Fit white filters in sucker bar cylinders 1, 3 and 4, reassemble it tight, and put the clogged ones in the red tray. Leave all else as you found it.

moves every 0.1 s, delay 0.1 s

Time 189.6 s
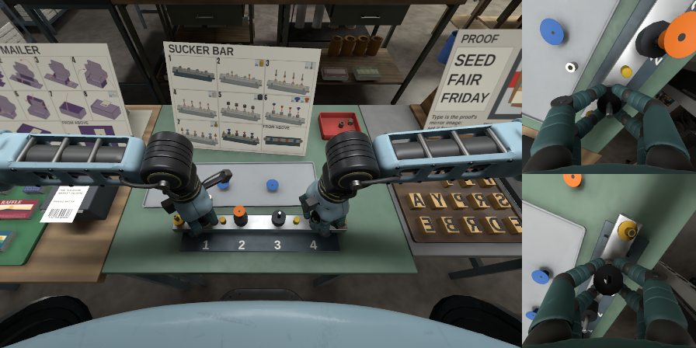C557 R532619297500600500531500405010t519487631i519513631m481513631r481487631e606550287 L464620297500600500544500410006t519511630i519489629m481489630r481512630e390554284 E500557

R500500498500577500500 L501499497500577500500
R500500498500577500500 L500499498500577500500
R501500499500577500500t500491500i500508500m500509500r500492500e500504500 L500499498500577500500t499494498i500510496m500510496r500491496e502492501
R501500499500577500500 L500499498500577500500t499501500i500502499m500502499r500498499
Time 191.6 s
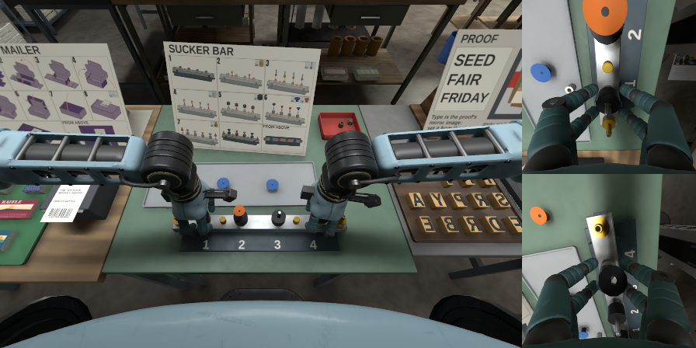C557 R531619298500600500496500400027t519478631i519521631m481522631r481479631e606550287 L465619297500600500509500400027t519522631i519478631m481478631r481522631e390553285 E500557

R500499499500423500500e499494501 L500499499500423500500
R500499499500423500500 L500500499500423500500
R500500499500423500500 L500500499501423500500e499503499
R500500499500423500500 L500500499501423500500
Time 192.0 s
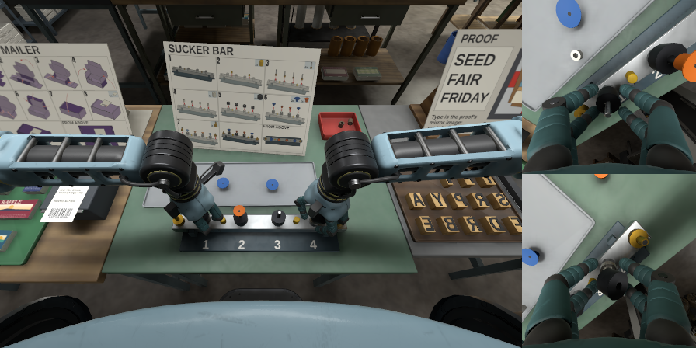C557 R531619298500600500575500434027t519478631i519521631m481522631r481479631e605548288 L465619297500600499583500445027t519522631i519478631m481478631r481522631e390555284 E500557

R500500499500423501500e500493500 L500500499501423500500
R500499499500423501500 L500500498500423500500
R500499499500423501500 L500499499500423500500
R500499499500423500500 L500499498500423500500
